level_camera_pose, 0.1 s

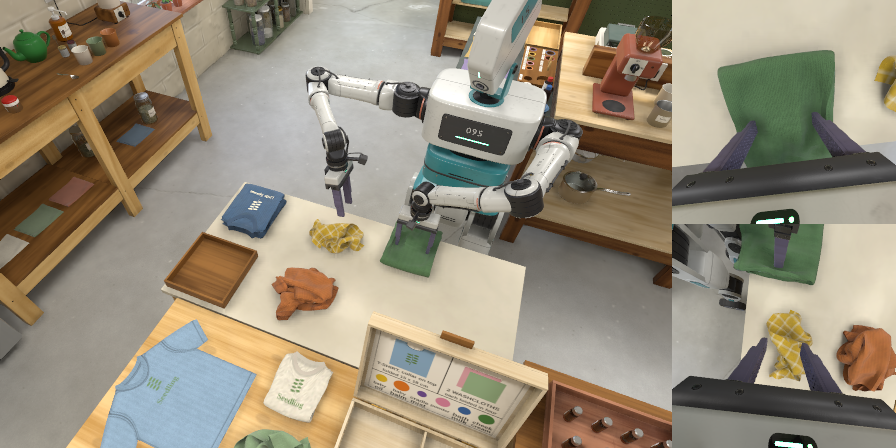R 31 1070 980, 14 98 -15, -38 -9 -92, 60. L 273 1196 910, 0 100 0, -93 0 37, 100. Base. Camera 2018, 0 76 64, 100 0 0
R508768495514598485462491408060 L568799477500600500407500537100 B500500500

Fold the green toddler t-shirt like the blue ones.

L570799481500600500407500536100
